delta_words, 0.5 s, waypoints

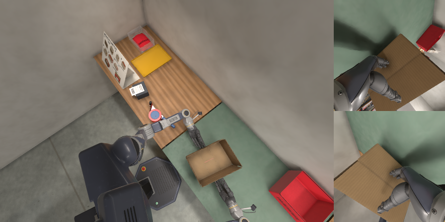R 307 1091 -90, -45 -32 84, 4 93 37, 96, tips 15 -12 123, 21 106 124, 4 109 125, -13 107 121, -28 104 102. L 198 1091 149, 34 -32 -88, -31 -93 22, 96, tips 15 12 123, 21 -106 124, 4 -102 125, -12 -107 121, -28 -105 102. Base. Camera 1266, -4 94 33, 100 4 0

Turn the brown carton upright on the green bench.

R right 7 down 47 away 9 tipnear 4 tipleft 11t500500500i500500500m500498501r500500500l500500500 L right 11 down 47 near 1 tipnear 5 tipleft 10t500500500i500500500m500491500r500500500l500500500 B500500500
